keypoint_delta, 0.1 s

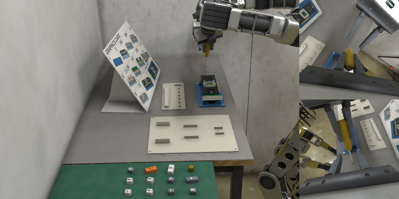R 217 569 1577, -3 71 -71, -100 0 4, 44. L 214 551 1516, 3 85 52, 95 -18 24, 22. Base. Camera 722, -3 46 89, 100 7 0

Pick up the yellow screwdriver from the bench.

R500500500 L500488505477510485523506486 B500500500
